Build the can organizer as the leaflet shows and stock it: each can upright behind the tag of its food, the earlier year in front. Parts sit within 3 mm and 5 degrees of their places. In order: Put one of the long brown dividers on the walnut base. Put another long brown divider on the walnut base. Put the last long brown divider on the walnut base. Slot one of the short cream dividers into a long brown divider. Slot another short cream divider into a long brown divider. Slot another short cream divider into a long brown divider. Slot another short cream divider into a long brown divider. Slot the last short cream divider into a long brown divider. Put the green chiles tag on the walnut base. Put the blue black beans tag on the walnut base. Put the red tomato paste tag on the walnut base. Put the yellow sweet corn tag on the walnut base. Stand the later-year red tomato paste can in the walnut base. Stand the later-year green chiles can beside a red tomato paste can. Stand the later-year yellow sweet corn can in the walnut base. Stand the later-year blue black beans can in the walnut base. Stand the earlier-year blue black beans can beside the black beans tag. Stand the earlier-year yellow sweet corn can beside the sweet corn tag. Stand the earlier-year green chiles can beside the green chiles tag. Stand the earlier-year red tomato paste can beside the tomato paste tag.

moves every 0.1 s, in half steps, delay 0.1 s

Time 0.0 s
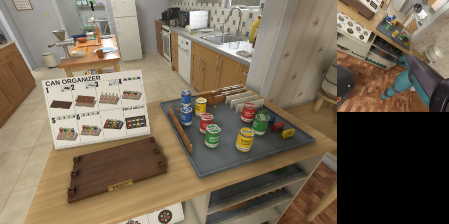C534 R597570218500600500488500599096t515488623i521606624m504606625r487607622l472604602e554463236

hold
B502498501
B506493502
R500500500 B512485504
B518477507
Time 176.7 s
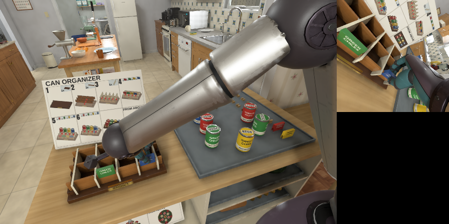C534 R476616343531595509470500595013t514531624i524559625m506559625r490543556l478542551e542513303

Rt501497500i500507500l500499503
Rr500498507l501498506
R504494499r500500504
R511480502r500500504l500500503
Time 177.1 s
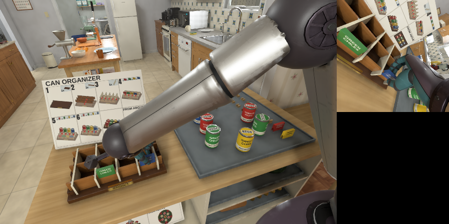C534 R476615343531595509470500595023t515528624i524566625m506565625r490541562l479539557e542513303

R525462506t500498500i499502500m500502500r500500502l500500502
R547440514r500500502
R571426523498500501500r500500502
R604424533491500505500l501500501
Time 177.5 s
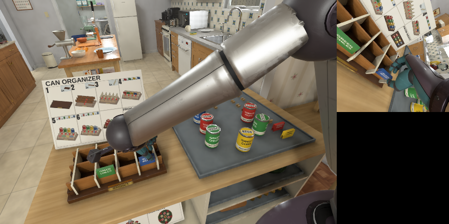C534 R481608345531595509470500595026t515526624i523567625m506567625r490541565l478539559e549508302

R631432544482502510500r500499501
R653450552470502518500
R660468556460502524500
R665482558455502528500
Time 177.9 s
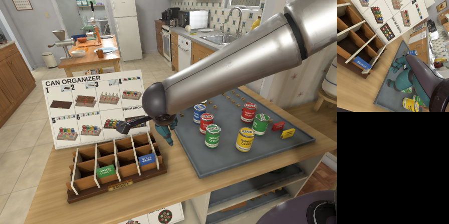C534 R502600352524597497470511595026t515526624i523568625m506567625r490540566l479539559e570500298

R670490559456502527500
R672494560467502526500
R674496560478504522500
R674496560491504516500
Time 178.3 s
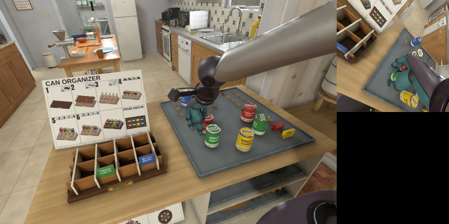C534 R527599360510597476469526591026t515526624i523568625m506567625r490540566l479539559e584497292

R675498557500504513500
R675498555509502508500
R674498553515502506500
R674498553518502504500
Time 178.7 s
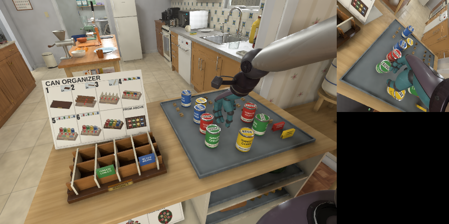C534 R553599369504597478469522592026t515526624i523568625m506567625r490540566l479539559e588496286

R673498551522502501500
R675498551523502501500
R675500551525502500500
R673500551526502502500
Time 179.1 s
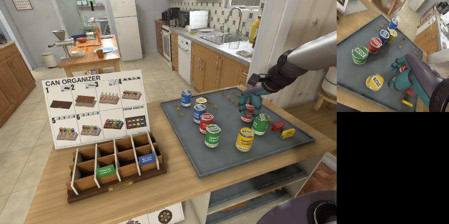C534 R579599378502599488470512595026t515526624i523568625m506567625r490540566l479539559e589496285

R669502551523502501500
R660504548518500502500
R646510544511500502500
R625518538
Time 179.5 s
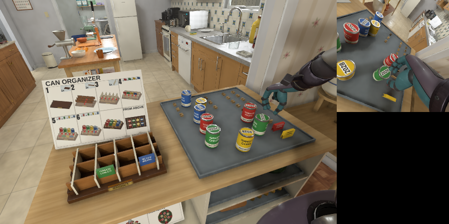C534 R603599386500600498471502596026t515526624i523568625m506567625r490540566l479539559e591497294

R601528531504500501500
R571534523
R544536513
R523528507
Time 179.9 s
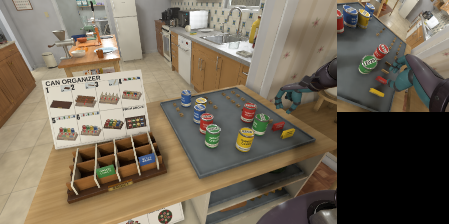C534 R616604391500600500470500596026t515526624i523568625m506567625r490540566l479539559e595499304

hold
hold
hold
hold
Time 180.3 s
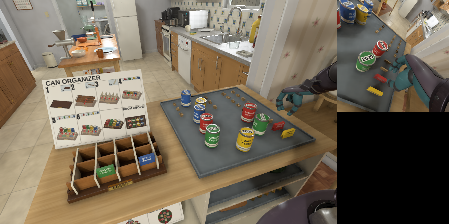C534 R617606391500600500471500596026t515526624i523568625m506567625r490540566l479539559e596499306

hold
hold
R499500496
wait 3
R499516498
R499534498
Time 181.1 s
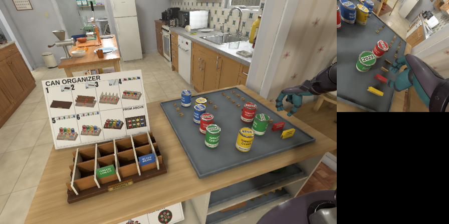C534 R617607391500600500470500596026t515526624i523568625m506567625r490540566l479539559e596499306

R499556498
R502570499
R502572499
R499568498
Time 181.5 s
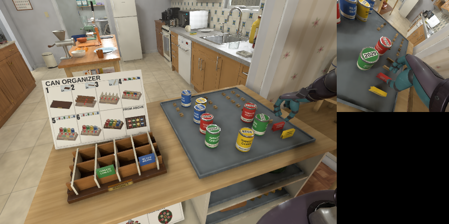C534 R617616391500600500470500596026t515526624i523568625m506567625r490540566l479539559e599502312

R499554498
R499542496
R501526497
hold
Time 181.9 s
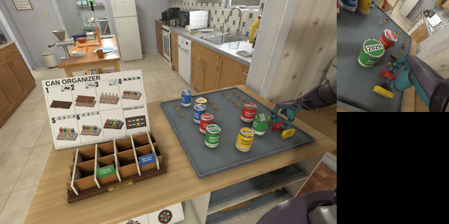C534 R617624391500600500470500596026t515526624i523568625m506567625r490540566l479539559e602504316

hold
Rt500504500i500495500m500496500
hold
Rt500504500i500495500m500496500
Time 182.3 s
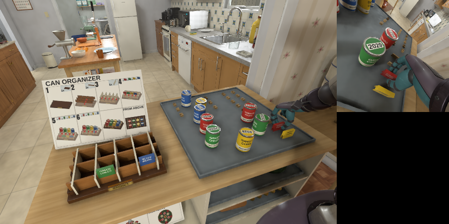C534 R617624391500600500471500596021t515529624i523564625m506565625r490540566l479539559e603504317

Rt500504500i500495500m500495500
Ri500495500
Rt500504500i500495500m500495500
Rt500504500i500494500m500495500
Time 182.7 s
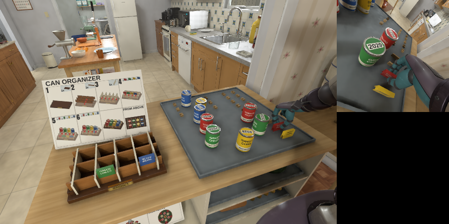C534 R617624391500600500471500596011t515533624i523558626m506559625r490540566l479539559e603504317

Rt500504500i500494500m500495500
Rt500500499i500498499m501500500
Rt500505498i499497498m500499498
Rt501509497i499495498m500497498r500500497l500500497
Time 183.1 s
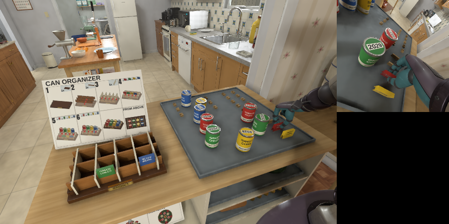C534 R617624391500600500471500596009t515533624i524557626m506558625r490540566l479539559e603504317

hold
R499496498r500500497
R499486498r500500497l501501498
R499474498l501501498
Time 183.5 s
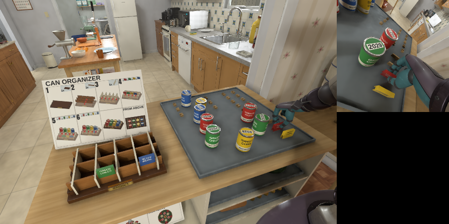C534 R617624391500600500471500596007t515535624i524557626m506557625r490540562l479539556e602504317

R501456497r500500497l501501498
R501444497r500500497l500500498
R499438498
R499442498i499495498r500501497l500500498
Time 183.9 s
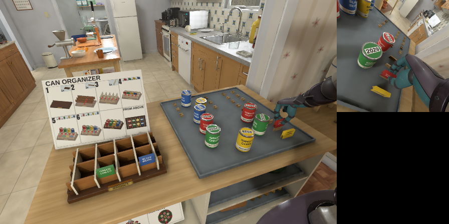C534 R617617391500600500470500596007t515535624i524556626m506557625r490540559l479540553e599502312

R499458498
hold
R501490497r499501499l500501499
hold
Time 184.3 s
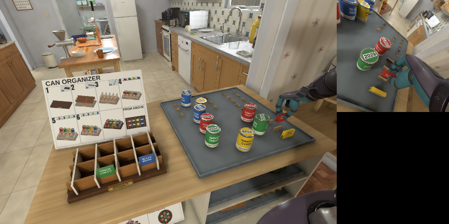C534 R617612391500600500471500596007t515535624i524556626m506557625r490541557l479541552e597501309

hold
R487476494r500502499l500501499
R473452488
R447422482
R425404472
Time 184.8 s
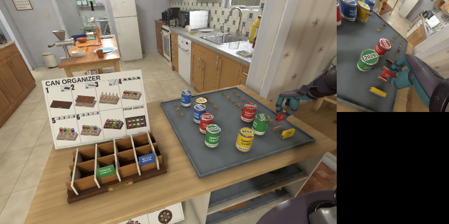C534 R615608390500600500471500596007t515535624i524556626m506557625r490543556l478542551e595499304

R397400463498500501500
R375408455496500499500
R354430450490500501500
R343452447485500501500
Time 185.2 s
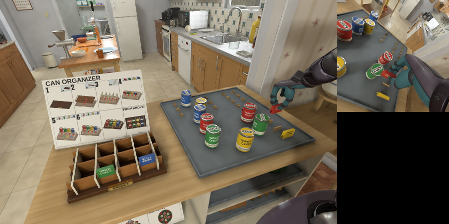C534 R599594385500600499470501595007t515535624i524556626m506557625r490543556l478542551e589496286

R336472445482500502500
R333486444480502503500
R332494445480502503500
R332498445482502502500t502507498
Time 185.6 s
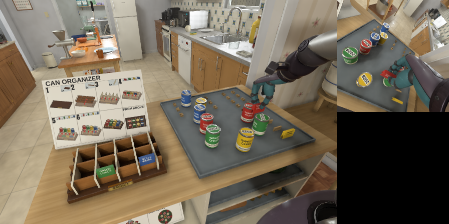C534 R574589376499599490470509595007t515535624i524556626m506557625r490543556l478542551e589496277

R329498444
R328498442492502501500
R328500442
R330500441
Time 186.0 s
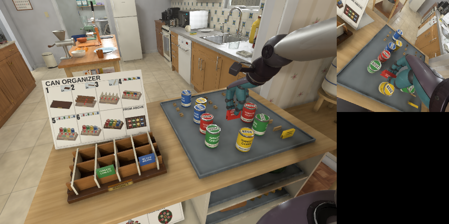C534 R548589368500599483471516594007t515535624i524556626m506557625r490543556l478542551e590496278

R330500441501502502500
R330498439503502501500
R328498440506500500500
R328498440506500500500
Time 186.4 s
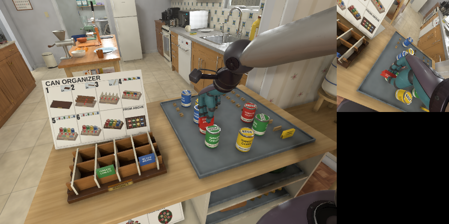C534 R522589359500599483471516594007t515535624i524556626m506557625r490543556l478542551e588496286

R328498440509500501500
R329498437509502501500
R329498437511502501500
R329498437511502501500
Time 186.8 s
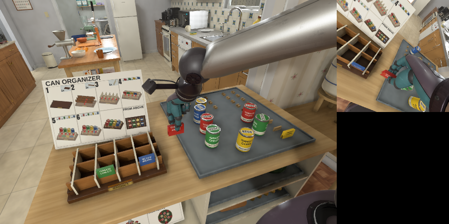C534 R496589350501599487471512595007t515535624i524556626m506557625r490543556l478542551e578498298

R330500439511502501500e381544567
R330500439511502501500
R332500439511502501500
R332502439511500501500
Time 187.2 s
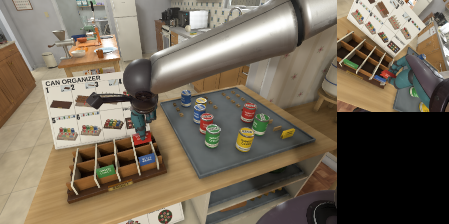C534 R469589342501600493472507596007t515535624i524556626m506557625r490543556l478542551e559505308

R333512438
R341526442506500500500
R360548448
R384568457
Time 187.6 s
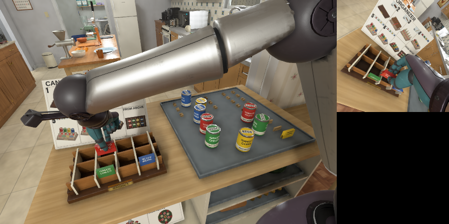C534 R444591333502600497472504596007t515535624i524556626m506557625r490543556l478542551e537518308

R416578469e408582491
R442580477e431570496
R463572485
R478558491
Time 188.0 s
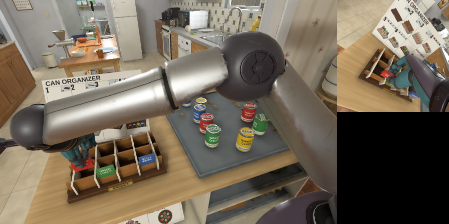C534 R430603328502600498473503596007t515535624i524556626m506557625r490543556l478542551e525529307

R489538493
hold
hold
hold
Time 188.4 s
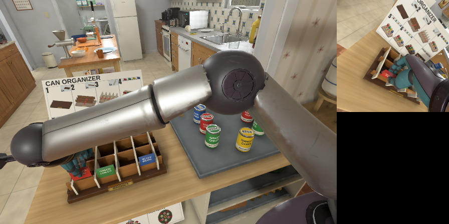C534 R427609327502600498472503596007t515535624i524556626m506557625r490543556l478542551e523532307

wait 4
R504496501
hold
hold
R504498499
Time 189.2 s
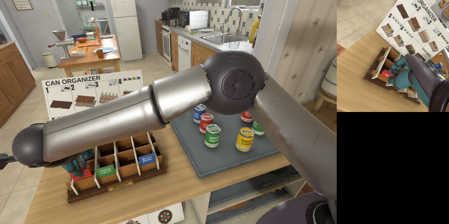C534 R428609327501600498473503596007t515535624i524556626m506557625r490543556l478542551e523532307

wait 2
R504500499
R506502498499500503500
R504504499
R504504499
R503508497
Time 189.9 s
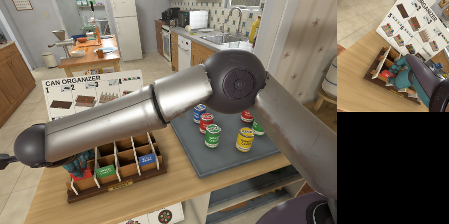C534 R428610327501600497473503596007t515535624i524556626m506557625r490543556l478542551e523531307

R503510497
R504514499t503507498m499496498
R502518499
R502520499
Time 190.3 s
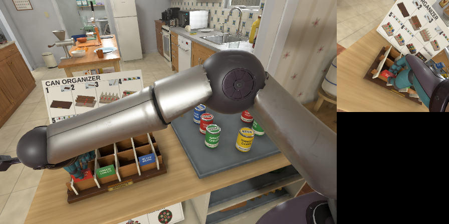C534 R428612327500600497472503596007t516535624i524556626m506557625r490543556l478542551e523532307

R502518499
R504512499
R504506499
hold
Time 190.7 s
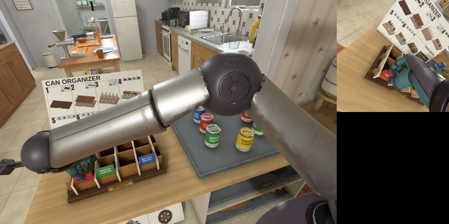C534 R428614327500600497472503596007t516535624i524556626m506557625r490543556l478542551e522533307

hold
hold
hold
Rt501507499
R501500497
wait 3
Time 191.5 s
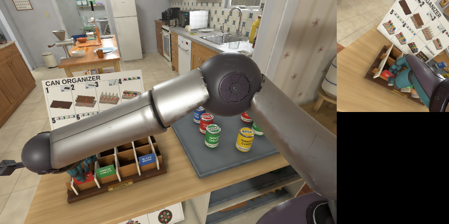C534 R428615327500600497472503596007t515534625i524556626m506557625r490543556l478542551e522533307

R504500499t501504499i499497499m500498499
Rt500500499i500500501m500500501
Rt500498500i500502500m500502500
Rt500496500i500504500m500504500
Rt500493500i500508498m500508499r500499502l500499501
Rt500495500i500509499m500507500r500497504l501497503
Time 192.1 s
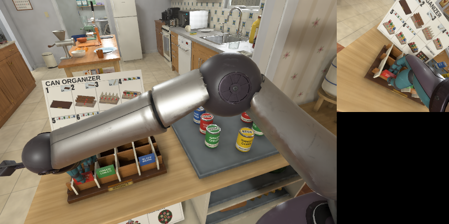C534 R428615327500600497473503596016t515530624i524560625m506561625r490543556l478542551e522533307

Ri500506500r500499505l500499504
Rr500499503l500499503
R508488499r500501504l501499505
R518472502t500501500m501500500
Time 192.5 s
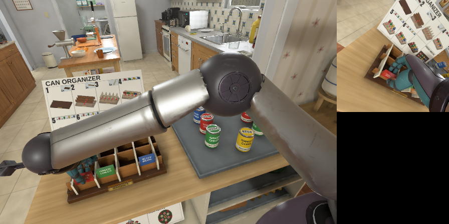C534 R428615327500600497472503596024t515527624i524566625m506566625r490541561l478540556e522533307

R541452509t500499500i500501500m501502500r500501503l501500504
R569438517r500500502l500500502
R603438524500498500500e589416519
R634448535r500499501e611406517
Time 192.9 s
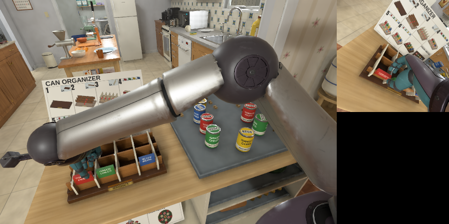C534 R436607329500600497472503596026t515526624i524567625m507567625r490542565l479539559e530524308

R657464540497496499500e627406512
R671480544497496497500r500499501e633412501
R678490546497494497500e634422491
R680496545496494495500
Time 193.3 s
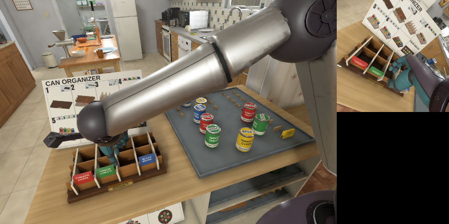C534 R460603336501600496470504595026t515526624i524567625m507567625r490541566l479539559e550510310

R682498544496494495500
R682498544496494495500
R680498545496494495500
R680498547496494495500
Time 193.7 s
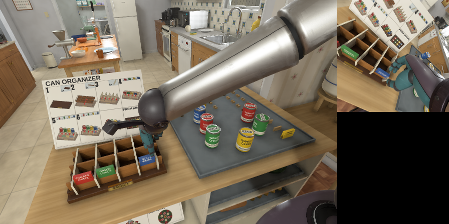C534 R487603343503600494467506594026t515526624i524567625m507567625r490540566l479539559e570501303

R680498545
R680500545499496496500
R680500545499496496500
R680500545499496496500
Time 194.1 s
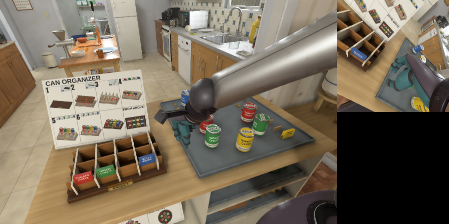C534 R515603350505600493465508593026t515526624i524567625m507567625r490540566l479539559e585497291

R680498547499496496500
R680498547499496498500
R679498548
R679498548
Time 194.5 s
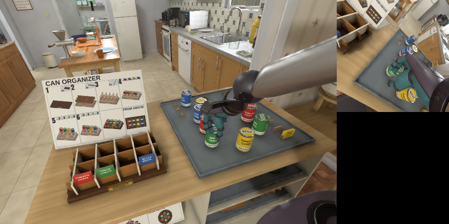C534 R542603358506599492463510592026t515526624i524567625m507567625r490540566l479539559e590496278

R678498546503500501500
R680498545505502503500
R682498544508504504500
R682498546509506503500
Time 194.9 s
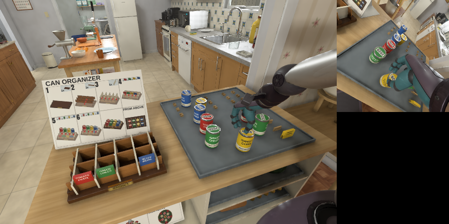C534 R568603365504600493464508593026t515526624i524567625m507567625r490540566l479539559e591497274

R682500546510508505500
R680500545510510505500
R673502543510510505500
R661500541
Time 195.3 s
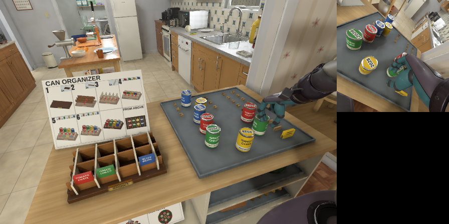C534 R595603372501600497468503595026t515526624i524567625m507567625r490540566l479539559e589496281

R643504536507504502500
R622508531504502501500
R597514524
R572520518
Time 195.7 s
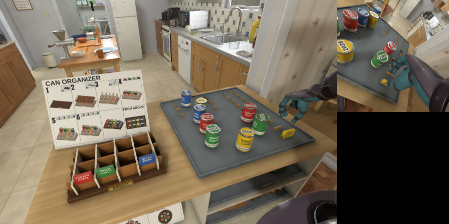C534 R615604377500600500470500595026t515526624i524567625m507567625r490540566l479539559e589497295

R546520510
R525514504
hold
hold
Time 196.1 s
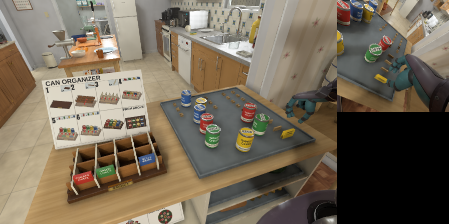C534 R621606379500600500470500595026t515526624i524567625m507567625r490540566l479539559e590498302

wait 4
R497500499
hold
hold
hold
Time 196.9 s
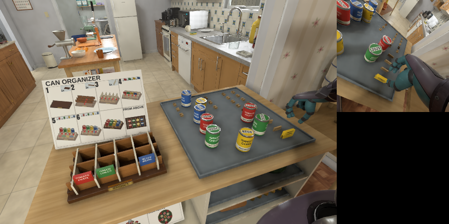C534 R621607379500600500470500595026t515526624i524567625m507567625r490540566l479539559e590498302

hold
R501516497
R501534497
R501556497
R500570500
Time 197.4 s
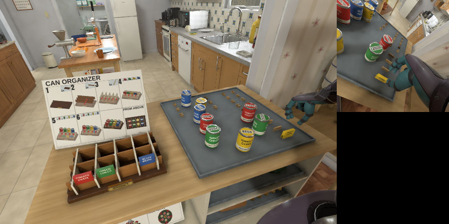C534 R621610379500600500470500595026t515526624i524567625m507567625r490540566l479539559e590499305

R500572500
R499568498
R501554497
R501542497
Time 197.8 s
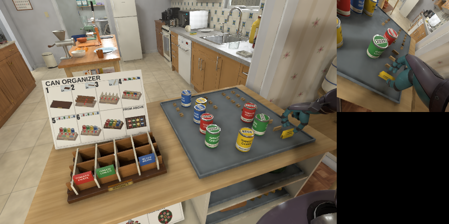C534 R621621379500600500470500595026t515526624i524567625m507567625r490540566l479539559e593502314

R501526497
hold
hold
Rt500505500i500495500m500496500
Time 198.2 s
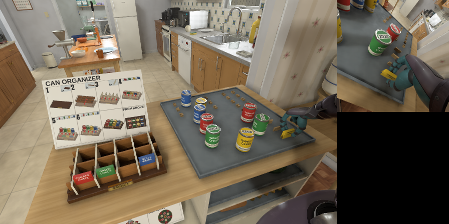C534 R621624379500600500470500595026t515526624i524567625m507567625r490540566l479539559e594503317

hold
Rt500505500i500494500m500496500
Rt500504500i500494500m500496500
Rt500504500i500494500m500496500
